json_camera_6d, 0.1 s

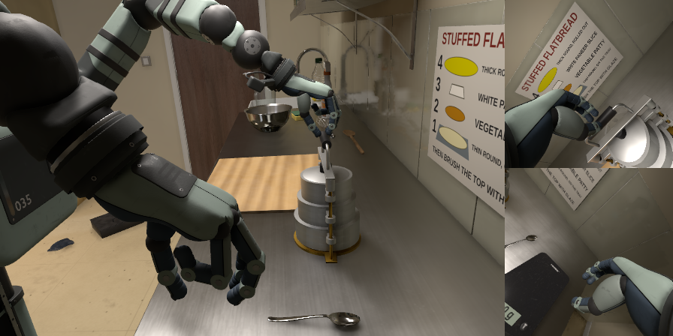R -37 95 289, 9 93 35, 99 -5 -12, 34, tips 12 16 105, 20 62 105, 6 63 105, -8 34 55. L 135 -73 687, 27 91 31, -96 22 18, 8, tips 13 -29 104, 20 -50 105, 5 -49 105, -8 -34 55. Base. Camera 418, -9 -93 -35
{"right": {"position": [-0.037, 0.095, 0.289], "rotation": [0.092, -0.355, 0.930, 0.992, -0.047, -0.116], "gripper": 0.034, "thumb": [0.012, 0.016, 0.105], "index": [0.020, 0.062, 0.105], "middle": [0.006, 0.063, 0.105], "ring": [-0.008, 0.034, 0.055]}, "left": {"position": [0.135, -0.073, 0.687], "rotation": [-0.096, 0.347, -0.933, -0.959, 0.218, 0.179], "gripper": 0.008, "thumb": [0.013, -0.029, 0.104], "index": [0.020, -0.050, 0.105], "middle": [0.005, -0.049, 0.105], "ring": [-0.008, -0.034, 0.055]}, "base": [0.000, 0.000, 0.000]}

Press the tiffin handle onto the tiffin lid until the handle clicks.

{"right": {"position": [-0.037, 0.094, 0.289], "rotation": [0.092, -0.354, 0.931, 0.992, -0.048, -0.117], "gripper": 0.033, "thumb": [0.012, 0.016, 0.105], "index": [0.020, 0.063, 0.105], "middle": [0.006, 0.063, 0.105], "ring": [-0.008, 0.034, 0.055]}, "left": {"position": [0.135, -0.072, 0.687], "rotation": [-0.096, 0.347, -0.933, -0.959, 0.218, 0.179], "gripper": 0.000, "thumb": [0.014, -0.040, 0.100], "index": [0.019, -0.044, 0.103], "middle": [0.005, -0.044, 0.102], "ring": [-0.008, -0.034, 0.055]}, "base": [0.000, 0.000, 0.000]}
